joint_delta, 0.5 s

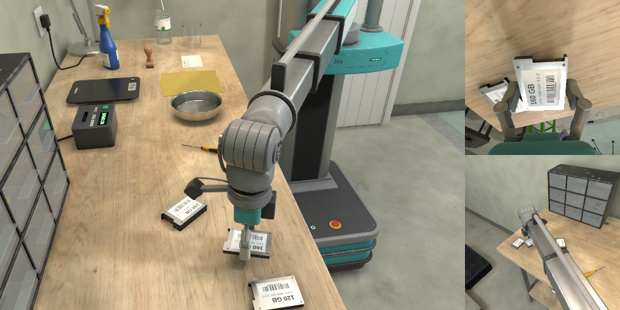R joints 31 254 171 0 -90 78, 825 -469 41, 0 -1 -100, -94 33 0, 53. Torso joints 616. Camera 1270 -571 528, -82 14 -56, 17 99 0

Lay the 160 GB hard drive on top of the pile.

R556485487502501111491
